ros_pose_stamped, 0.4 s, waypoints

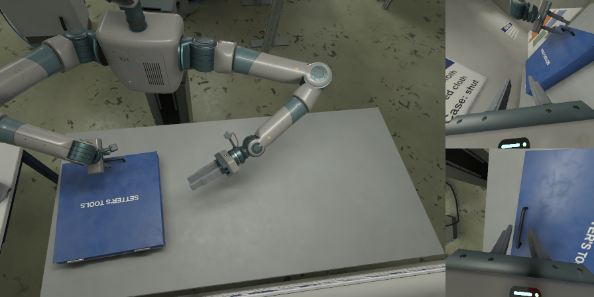R 429 -139 992, -32 -8 -94, 92 22 -33, 42. L 545 238 1114, 54 -82 -19, -66 -27 -70, 49. Base. Camera 874 332 2045, -45 1 -89, -6 100 4
right_pose: {position: {x: 0.4292, y: -0.1392, z: 0.9915}, orientation: {x: -0.609, y: -0.775, z: 0.133, w: 0.103}}
right_gripper: {position: 0.0417}
left_pose: {position: {x: 0.5450, y: 0.2375, z: 1.1139}, orientation: {x: 0.484, y: -0.601, z: 0.633, w: 0.061}}
left_gripper: {position: 0.0494}
base: {forward: 0.0000, left: 0.0000, turn_left: 0.000}

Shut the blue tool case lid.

right_pose: {position: {x: 0.4491, y: -0.1380, z: 1.0615}, orientation: {x: -0.611, y: -0.775, z: 0.131, w: 0.099}}
right_gripper: {position: 0.0498}
left_pose: {position: {x: 0.5452, y: 0.2377, z: 1.1143}, orientation: {x: 0.478, y: -0.600, z: 0.638, w: 0.064}}
base: {forward: 0.0002, left: 0.0005, turn_left: 0.000}
